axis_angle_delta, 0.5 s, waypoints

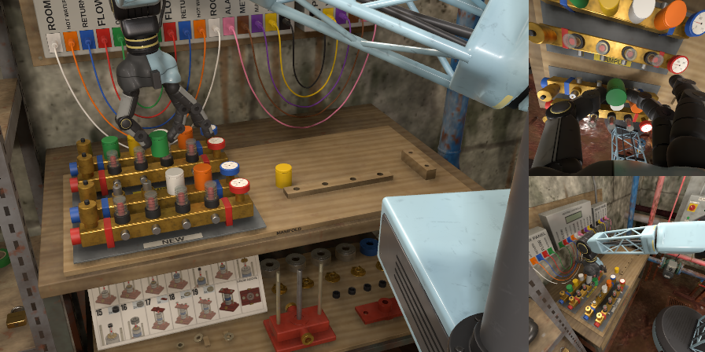R 724 524 162, 3 -5 -100, 36 -93 5, 28, tips 0 -28 175, 30 95 176, 0 23 177, -30 94 176. Camera -328 396 630, 88 -7 -48, -9 -100 -2

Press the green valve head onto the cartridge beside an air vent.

position: -7.5 7.7 -1.0; rotation: 0.01 0.02 1.00 29.6; gripper: 1.3; thumb: 0.0 3.4 -1.6; index: 0.0 0.0 0.0; middle: 0.0 -4.7 -2.7; ring: 0.0 0.0 0.0
